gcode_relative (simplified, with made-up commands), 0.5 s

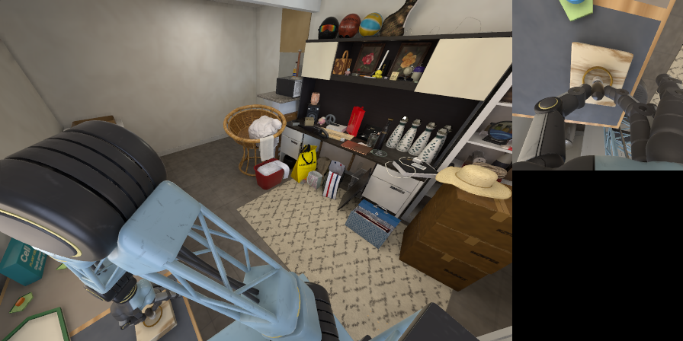R 400 404 95, 0 -1 -100, 26 -97 1, 18, tips 0 -22 176, 30 105 171, 0 19 178, -30 105 171. Base. Camera 16 160 893, 70 -41 -58, -50 -87 0

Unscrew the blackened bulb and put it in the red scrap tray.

G91 G1 X-0.2 Y0.0 Z0.5 A0.4 B0.4 C58.9 S3.3
M100 (index) 0.0 -6.3 2.5
M100 (ring) 0.0 -6.9 2.8
